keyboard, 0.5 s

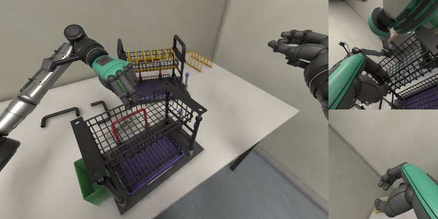R 293 125 369, -48 6 88, 86 -17 48, 25, tips 15 27 124, 23 67 125, 6 67 125, -10 40 66, -22 39 59. L -95 251 276, 45 85 -27, -59 51 63, 0, tips 13 -39 123, 24 -52 125, 5 -55 126, -10 -41 57, -21 -38 54. Base. Head 0 34. Camera 487, 0 71 71, 100 0 0

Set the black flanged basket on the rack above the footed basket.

L> f24 s1
